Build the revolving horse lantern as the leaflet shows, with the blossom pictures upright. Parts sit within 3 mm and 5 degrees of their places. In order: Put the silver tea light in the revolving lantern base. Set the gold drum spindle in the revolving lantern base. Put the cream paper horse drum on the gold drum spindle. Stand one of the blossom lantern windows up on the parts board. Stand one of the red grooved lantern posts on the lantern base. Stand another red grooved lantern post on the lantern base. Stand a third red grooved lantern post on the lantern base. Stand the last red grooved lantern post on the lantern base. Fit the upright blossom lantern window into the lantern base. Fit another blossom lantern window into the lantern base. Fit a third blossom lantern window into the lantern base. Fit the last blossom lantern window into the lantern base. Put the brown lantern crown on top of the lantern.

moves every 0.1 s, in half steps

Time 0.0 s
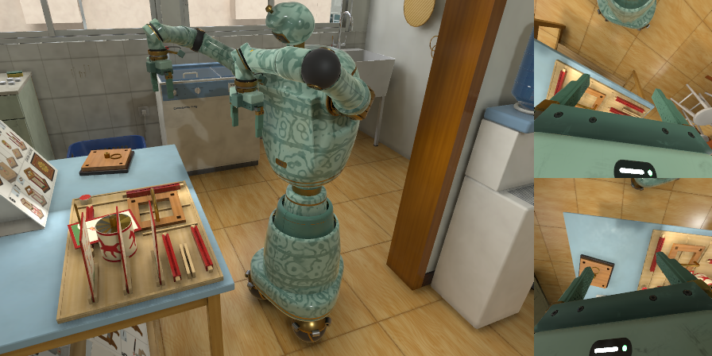C529 R402598592500600500566501425110e427558659 L484607522500600501566501425110e531545467

hold
L507504481
L515510449
R502498499 L523518419
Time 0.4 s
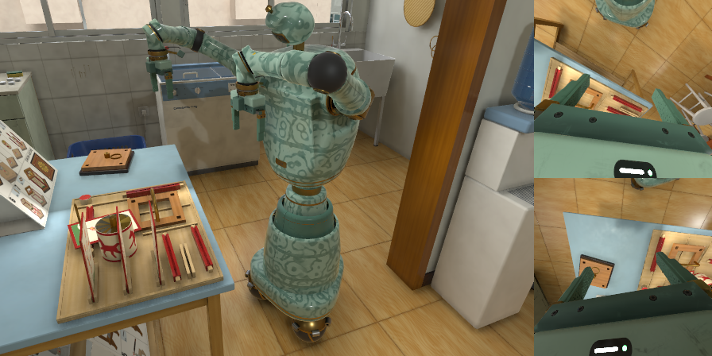C529 R402598593500600500566500425110e427558659 L486609515500600501566501425110e535547464

L530520402
L537522398
L541524399
L551524402
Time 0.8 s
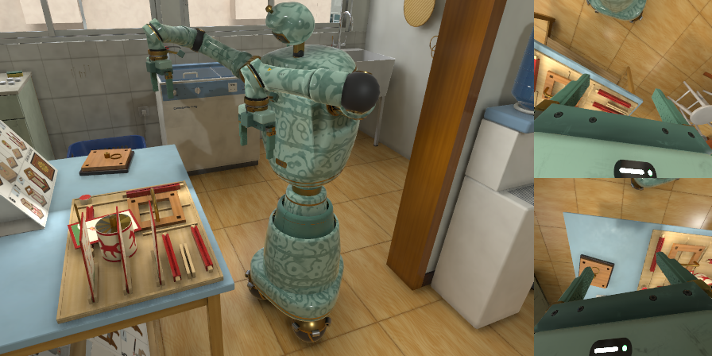C529 R402598592500600500566500425110e427558659 L494614494500600501566501425110e552555454

L556524405
L564524410e600552477
L569526415500500500500e603550488
L576526421
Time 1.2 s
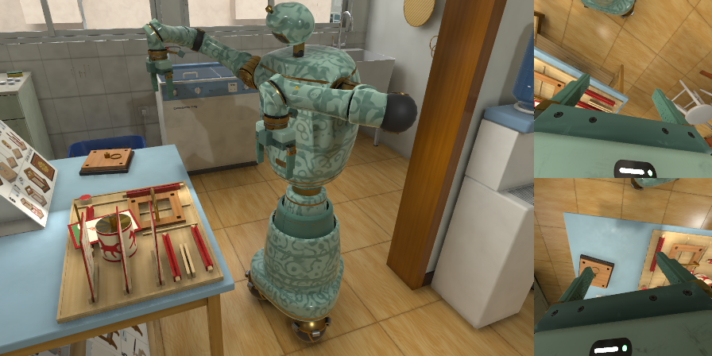C529 R402598592500600500566500425110e427558659 L508620476499600501566501425110e573565450

L581524426
L588524432
L592526439
L596526446
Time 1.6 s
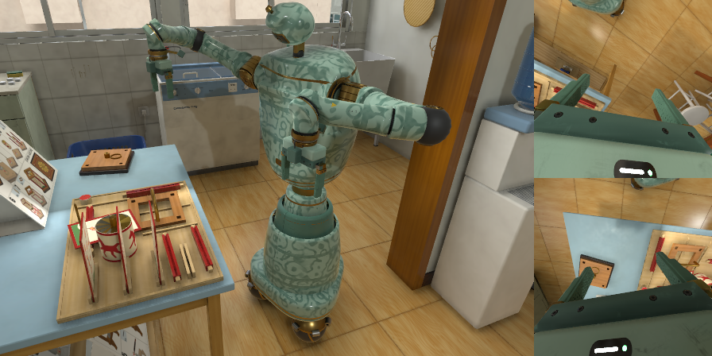C529 R402598592500600500566500425110e427558659 L527625462500600501566501425110e596574453

L599526454
L603526461498500501500
L605526469
L608526478
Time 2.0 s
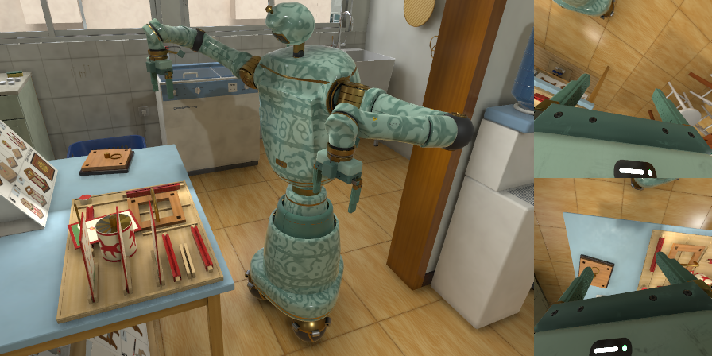C529 R402598592500600500566500425110e427558659 L548631455499600500566501425110e617582465

L608528484
L609528493e576536587
L608528501e568540594
L595524508e555536587
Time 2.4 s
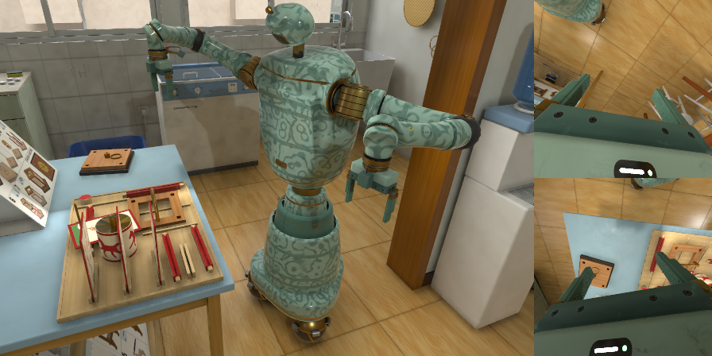C529 R402598592500600500566500425110e427559659 L571636454499600500566501425110e633590484

L578518507e540528573
L552512505e520520550
hold
hold
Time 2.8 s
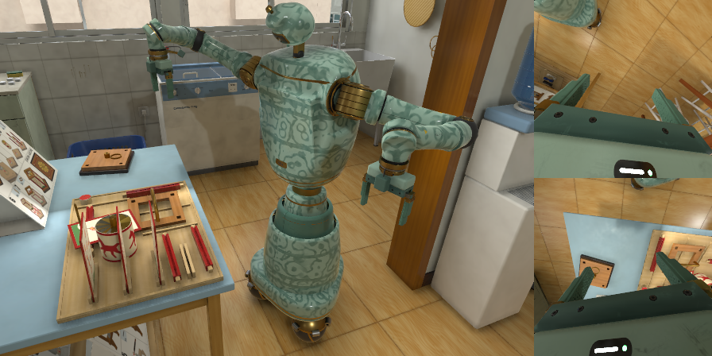C529 R402598592500600500566500425110e427558659 L580638455500600500566500425110e639594495

L500500500
hold
B501501499
B504503495
